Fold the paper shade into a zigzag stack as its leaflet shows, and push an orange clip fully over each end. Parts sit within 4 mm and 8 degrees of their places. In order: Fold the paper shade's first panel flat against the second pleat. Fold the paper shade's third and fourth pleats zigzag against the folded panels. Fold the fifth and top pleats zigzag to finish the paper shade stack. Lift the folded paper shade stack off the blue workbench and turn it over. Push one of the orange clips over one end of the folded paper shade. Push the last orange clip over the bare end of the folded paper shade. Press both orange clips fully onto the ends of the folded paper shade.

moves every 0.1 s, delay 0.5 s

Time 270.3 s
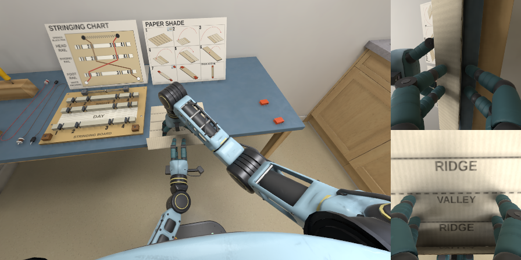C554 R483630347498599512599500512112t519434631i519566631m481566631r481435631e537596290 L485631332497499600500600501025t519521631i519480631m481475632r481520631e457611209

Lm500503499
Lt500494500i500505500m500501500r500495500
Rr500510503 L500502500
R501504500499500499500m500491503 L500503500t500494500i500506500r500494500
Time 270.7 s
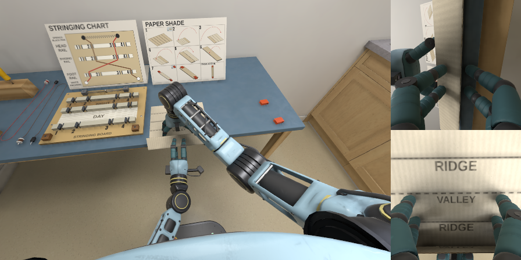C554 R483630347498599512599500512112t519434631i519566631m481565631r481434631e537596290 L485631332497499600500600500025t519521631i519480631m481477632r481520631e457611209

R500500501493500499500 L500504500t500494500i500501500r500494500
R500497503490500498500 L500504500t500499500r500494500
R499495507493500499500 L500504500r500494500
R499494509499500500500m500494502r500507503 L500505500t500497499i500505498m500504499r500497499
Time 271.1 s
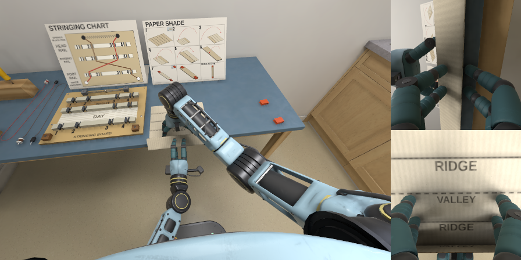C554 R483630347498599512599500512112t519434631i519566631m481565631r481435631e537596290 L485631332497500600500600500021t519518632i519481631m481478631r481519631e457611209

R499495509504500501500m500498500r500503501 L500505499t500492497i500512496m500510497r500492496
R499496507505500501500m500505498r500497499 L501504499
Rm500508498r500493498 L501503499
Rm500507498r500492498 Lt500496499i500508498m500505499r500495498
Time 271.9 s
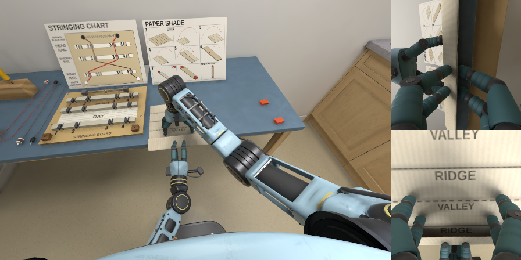C554 R483628350499600507599500512112t519434631i519566631m481560633r481441634e535591293 L485633331497500600500600500005t519508629i519487630m481485630r481507629e456612210

L503500476t500494498i500513494m500508497r500492496
R501500498501500500500 L504499471i500514494m500508497r500491496
L505499467t500493497i500515493m500509496r500490495
L505499465i500516492m500510495r500488494
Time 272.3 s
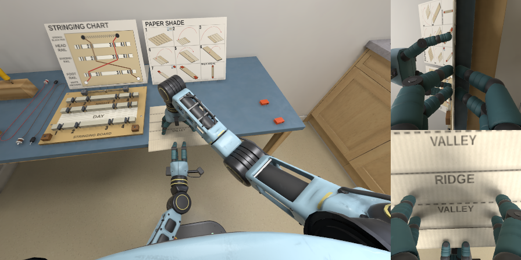C554 R483628351499600508599500512112t519434631i519566631m481566631r481435632e535591292 L485634331497500600500600500000t519505629i519490630m481489629r481504628e456612210

R500499499502500500500 L505500465t500492496i500517492m500512495
L505500467t500491495i500518490m500513494r500487493
R500499498502500500500 L504500470t500490495i500519490m500514494r500486492
R500499498502500501500 L504500476i500520489m500515493r500485492
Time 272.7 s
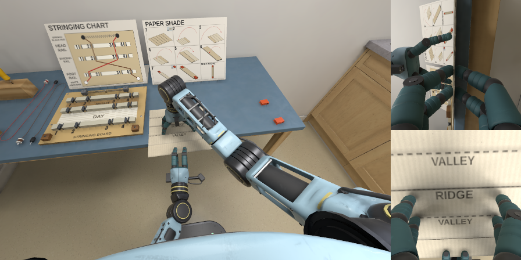C554 R483628351499600509599500512112t519434631i519566631m481566631r481434631e535592292 L486634324497500600500600500000t519504629i519491630m481490629r481503628e454610205

L502500484t500489494i500521488m500516492r500484491
hold
hold
hold
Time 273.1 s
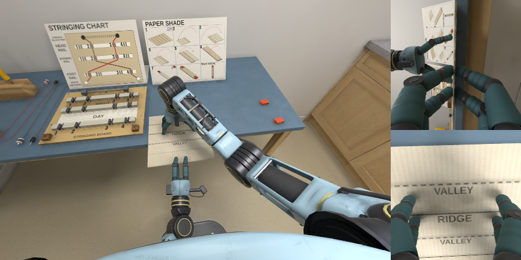C554 R483628351499599510599500512112t519434631i519566631m481566631r481434631e535592292 L487634313497500600500600500000t519504629i519491630m481490629r481503628e452607198

R498505500500499500500
R496510500 Le496502502
Le486506507
R498506499500499499500 Le476510514
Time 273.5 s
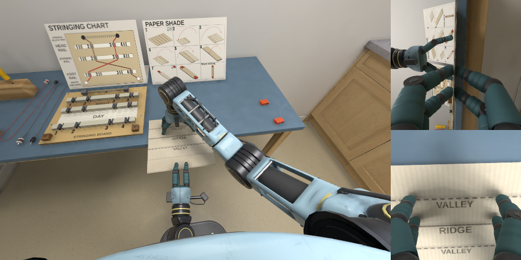C554 R483628351498599512599500512112t519434631i519566631m481566631r481434631e536593292 L488634309497500600500600500000t519504629i519491630m481490629r481503628e450606195

Le468512520
L500500500e465513524
R499505499 L500500500502500501500e470511524
R500506499m500498501r500499500 L500499500507500502500i500522487m500515492
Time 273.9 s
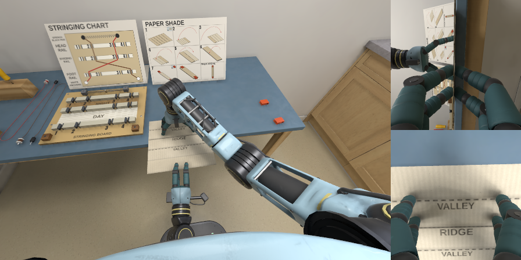C554 R482630351498599512599500513112t519434631i519566631m481566631r481434631e535593292 L488634309497500600500600500000t519504628i519491630m481491629r481503628e450606195

R500506499501500499500 L500495501513500502500
L499489502518501503500
Rm500497501r500499499 L499483506519501503500
L498478511515501503500
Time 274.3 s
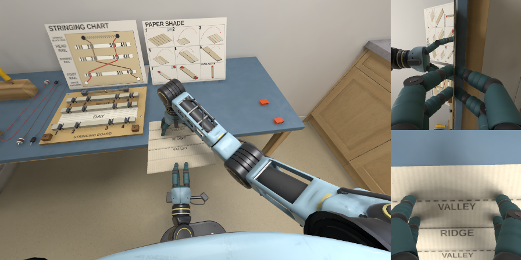C554 R482630351498599511599500513112t519434631i519566631m481567631r481434631e535593292 L488634309496499600501600501000t519504628i519491630m481491629r481503628e441609200

L497475518504500501500
Rm500497501r500499500 L497474525492500499500
R500506499m500496501 L496478531479500498500t500492496i500524486
L496483534470500497500e547489471
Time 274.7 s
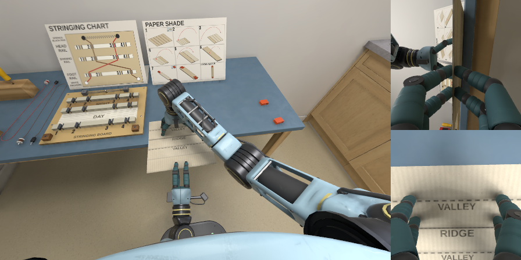C554 R482630351498599512599501513112t519434631i519566631m481567631r481434631e535593292 L488632309497486599499599514000t519503628i519491630m481491629r481503628e436612207

Rm500496502 L496489533468501496500e561486474
L495494531470501496500e560489488
L497500525476501496500e541495503
L498506518483501497500e520501511
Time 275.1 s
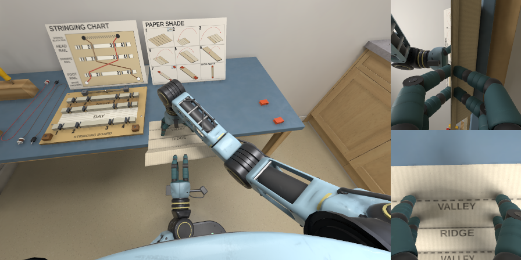C554 R482630352498599512599500513112t519434631i519566631m481567630r481434631e535593292 L487624314496483598498599517000t519502628i519490630m481490629r481502628e435613210

Rm500495502 L500508510489501498500e506503511
Lt500489494i500522487m500514493
L501504501
Rr500500501
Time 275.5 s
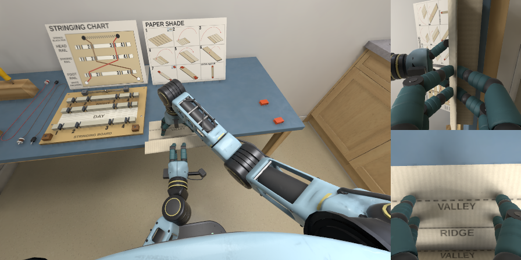C554 R482630352498599512599500514112t519434631i519566631m481567631r481434631e535593292 L486622325496516599502599484000t519504629i519491629m481490628r481503629e450610203

hold
hold
Rm500495502r500501500 L501503497499499502500t500493496i500514493m500509496r500490494
Rm500494502 L501504495499498503500t500499499i500502499m500502499r500498499
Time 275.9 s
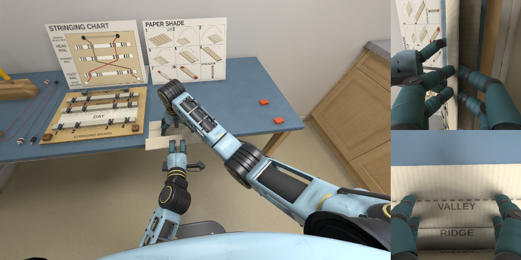C554 R482630351498599512599500514112t519434631i519566631m481567631r481433631e535593292 L485624328497528596504596472000t518505629i519491629m481490628r481503629e455610205

L501508494t500502500i500498500m500498500r500502500
L501512496t500503500i500497500m500496500r500503500
L500514497499500501500t500510500i500492500m500492501r500510500
L500515499t500518501i500485501m500483502r500519501
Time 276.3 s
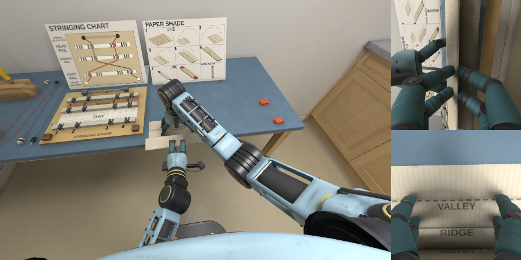C554 R482630351498599512599500514112t519434631i519566631m481567631r481433632e535593292 L485624328497528596504596472000t518505629i519491629m481490628r481503629e455610206

L499513501500500500500i500483501m500482502
Rr500502501 L499510503503500500500t500508501i500485501m500483501r500510501
Rm500494502 L498508507508500501500i500489501m500487501
L498508511514500501500
